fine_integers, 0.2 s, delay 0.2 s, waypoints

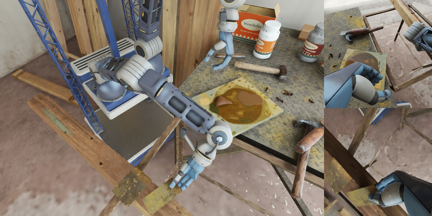R 815 -239 58, 4 -99 -14, -9 13 -99, 0, tips 13 32 105, 18 44 106, 3 43 106, -11 42 103. L 634 113 244, -29 -66 -69, -73 -31 61, 28, tips 13 -19 104, 18 -59 105, 4 -61 105, -10 -61 102. Camera 981 -374 679, -53 38 -76, 64 77 -6
81542,-23933,5767,1467,-23478,20449,0,1301,3152,10451,1770,4416,10580,339,4293,10565,-1053,4225,10264,63429,11292,24383,20560,-11090,759,2840,1284,-1900,10430,1759,-5925,10527,350,-6075,10494,-1047,-6117,10225

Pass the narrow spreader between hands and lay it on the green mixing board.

80741,-21261,9577,5064,-24079,21254,81,1401,4806,9725,1682,3428,10084,336,3757,10264,-1053,3825,10164,69413,9811,20615,19146,-7544,577,3023,1281,-1733,10428,1760,-6059,10523,350,-6088,10592,-1049,-6085,10222
